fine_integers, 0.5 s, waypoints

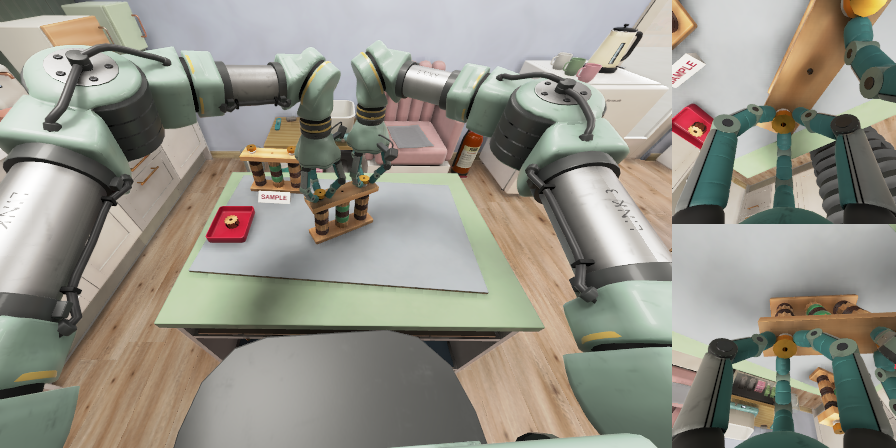R 613 -106 163, 0 0 -100, 14 99 0, 24, tips 0 -19 146, 18 10 146, -18 9 146. L 561 7 164, 0 0 -100, -14 -99 0, 24, tips 0 20 146, 18 -9 147, -17 -9 146. Base. Camera 108 -5 534, 68 -4 -73, -6 -100 0
61328,-10618,16298,2238,31312,-51,2432,0,-1924,14584,1828,1046,14606,-1809,895,14582,56129,723,16369,31333,-2225,-35,2357,0,1990,14610,1809,-922,14679,-1671,-935,14626,0,0,0

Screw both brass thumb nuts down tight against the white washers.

61258,-10608,16334,-9652,29872,-24,3081,0,-2369,14583,2028,1147,14606,-2009,1195,14582,56147,715,16427,29911,9601,-47,3334,0,2484,14624,2230,-1259,14672,-2102,-1270,14622,0,1,1
